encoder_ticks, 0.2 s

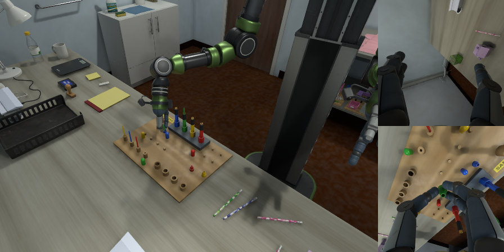R joints 28 9 81 35 -71 114, 528 -390 144, -1 -1 -100, -85 -53 1, 7, tips 0 -12 145, 12 11 146, -12 13 147. L joints 0 -3 132 0 -110 0, 545 222 406, 86 0 -51, -51 0 -86, 126, tips 0 75 145, 12 -74 147, -12 -74 147. Torso joints 777. Base. Camera 1047 142 775, -60 -46 -65, -60 80 -1
2365,2151,2973,2450,1235,3350,7,0,-12,145,12,11,146,-12,13,147,2051,2016,3554,2049,794,2046,126,0,75,145,12,-74,147,-12,-74,147,777,0,0,2048

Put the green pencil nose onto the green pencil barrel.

2407,2081,3126,2461,1084,3308,0,0,-6,143,12,7,144,-12,6,145,2051,2016,3553,2049,794,2046,126,0,75,145,12,-74,147,-12,-74,147,777,0,0,2048
